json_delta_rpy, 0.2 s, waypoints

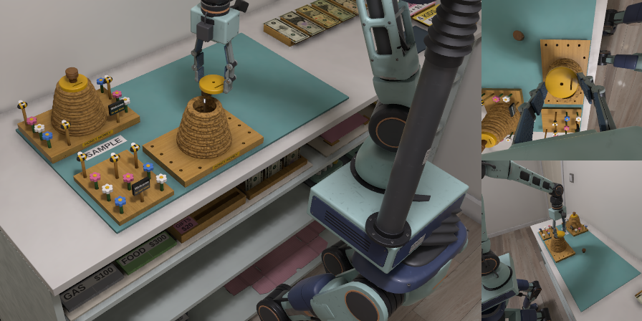R 467 115 199, 0 0 -100, -96 -27 0, 68. Base. Camera -430 916 1021, 52 -53 -67, -68 -73 5

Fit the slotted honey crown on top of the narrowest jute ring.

{"arm": {"position": {"x": -0.2, "y": -0.1, "z": 0.2}, "rotation": {"roll": 0.2, "pitch": -0.1, "yaw": 0.0}, "grip": 0.42}, "base": {"forward": -0.1, "left": 0.1, "turn_left": 0.0}}
